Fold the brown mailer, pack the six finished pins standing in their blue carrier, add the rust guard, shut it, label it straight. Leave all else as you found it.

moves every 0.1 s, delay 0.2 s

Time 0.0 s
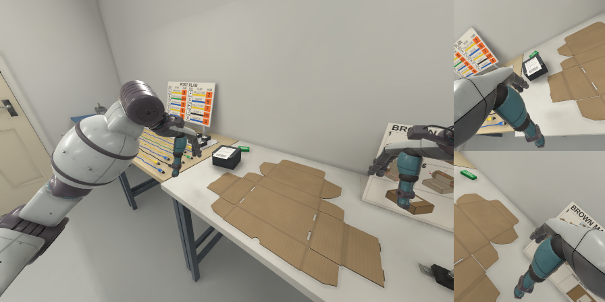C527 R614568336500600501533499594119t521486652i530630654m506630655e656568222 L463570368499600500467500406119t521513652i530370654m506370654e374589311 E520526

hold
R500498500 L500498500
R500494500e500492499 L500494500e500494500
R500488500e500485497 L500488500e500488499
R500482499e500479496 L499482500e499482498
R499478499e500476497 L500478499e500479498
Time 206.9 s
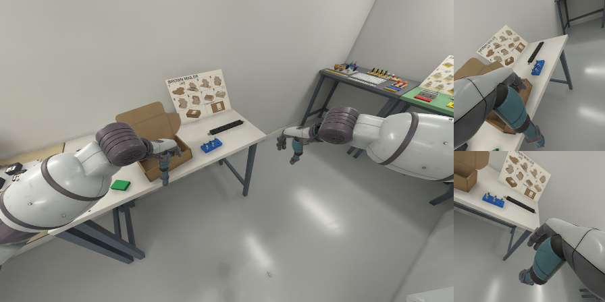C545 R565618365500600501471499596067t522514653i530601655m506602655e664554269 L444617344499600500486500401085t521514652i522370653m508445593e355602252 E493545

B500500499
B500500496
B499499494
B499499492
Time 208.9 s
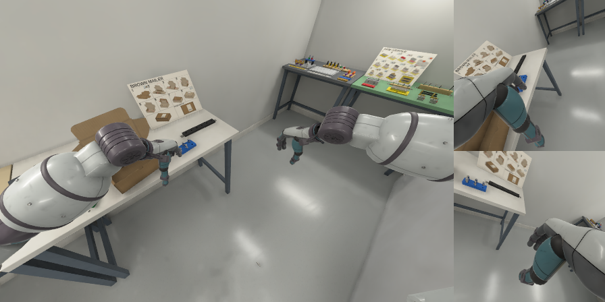C545 R565618364500600500471500596067t522514653i530601655m506602655e664554268 L444617344500600500486500401085t521514652i522370653m508445593e355602252 E493545

B498499482
B498499483
B498499484
B497499485
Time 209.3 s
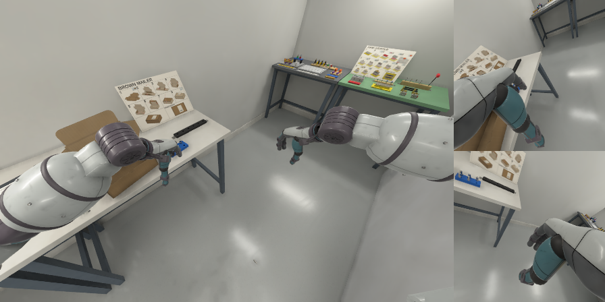C545 R565618365500600500471500596067t522514653i530601655m506602655e664554269 L444617344500600500486500401085t521514652i522370653m508445593e355602252 E493545

B498500486
B498500487
B498499488
B498499489
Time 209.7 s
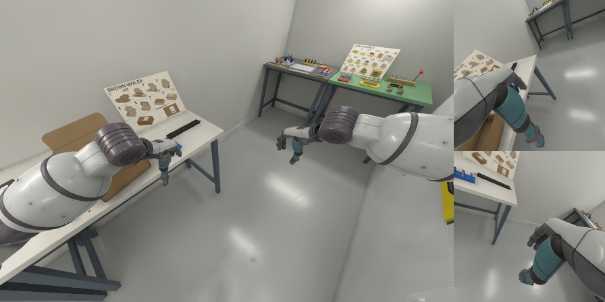C545 R565618365500600500471500596067t522514653i530601655m506602655e664554269 L444617344500600500486500401085t521514652i522370653m508445593e355602252 E493545

B499500490
B499500492
B499499494
B499499496
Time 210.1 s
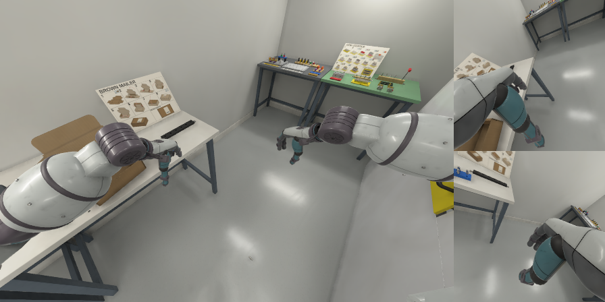C545 R565618365500600500471500596067t522514653i530601655m506602655e664554269 L444617344500600500486500401085t521514652i522370653m508445593e355602251 E493545

B499500497
hold
hold
hold
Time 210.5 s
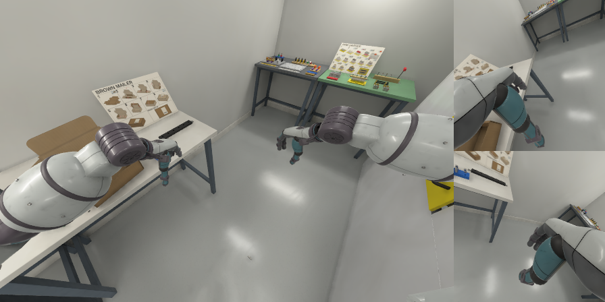C545 R565618364500600500471500596067t522514653i530601655m506602655e664554269 L444617344500600500486500401085t521514652i522370653m508445593e355602252 E493545

hold
hold
hold
hold
hold
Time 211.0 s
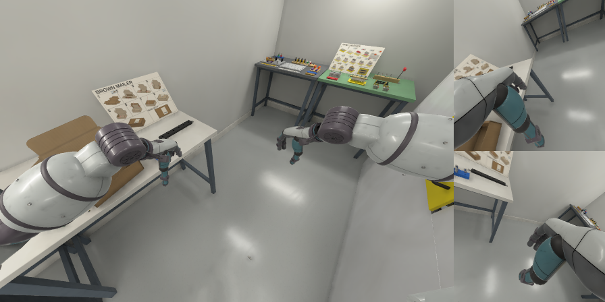C545 R565618364500600500471500596067t522514653i530601655m506602655e664554269 L444617344500600500486500401085t521514652i522370653m508445593e355602252 E493545

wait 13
R499500501
R497499505501500500500
R494498511503499500500
R490498517504499500500
